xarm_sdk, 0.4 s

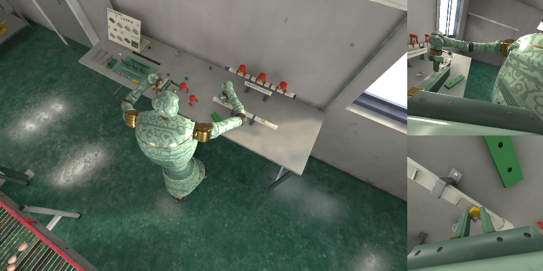R 514 -320 943, 0 0 -100, -51 86 0, 22. L 380 54 1160, -30 -95 -7, -95 30 5, 110. Base. Camera -506 -406 2437, 41 12 -91, 23 -97 -2
right.set_servo_cartesian([513.7, -320.3, 942.8, -179.9, -0.1, -149.4])
right.set_gripper_position(172)
left.set_servo_cartesian([380.0, 53.6, 1159.9, 142.9, -85.0, -70.2])
left.set_gripper_position(850)
base.move(0.0, 0.0, 0.0)

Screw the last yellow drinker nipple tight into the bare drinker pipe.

right.set_servo_cartesian([513.7, -319.6, 943.6, -179.9, -0.1, -148.8])
right.set_gripper_position(273)
left.set_servo_cartesian([379.7, 53.8, 1159.9, 143.2, -85.1, -70.5])
base.move(0.0, -0.1, 0.0)
